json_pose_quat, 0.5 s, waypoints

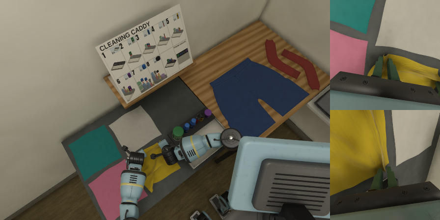R 604 61 33, 50 -18 -85, 86 0 51, 13. L 634 243 29, 24 0 -97, 0 -100 0, 14. Base. Camera 369 233 1210, 32 -24 -92, -60 -80 0
{"right": {"position": [0.604, 0.061, 0.033], "rotation": [0.248, 0.694, 0.664, 0.127], "gripper": 0.013}, "left": {"position": [0.634, 0.243, 0.029], "rotation": [0.002, 0.992, 0.001, 0.123], "gripper": 0.014}, "base": [0.000, 0.000, 0.000]}

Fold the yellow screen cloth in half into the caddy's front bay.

{"right": {"position": [0.604, 0.061, 0.036], "rotation": [0.246, 0.694, 0.665, 0.127], "gripper": 0.030}, "left": {"position": [0.634, 0.243, 0.031], "gripper": 0.030}}
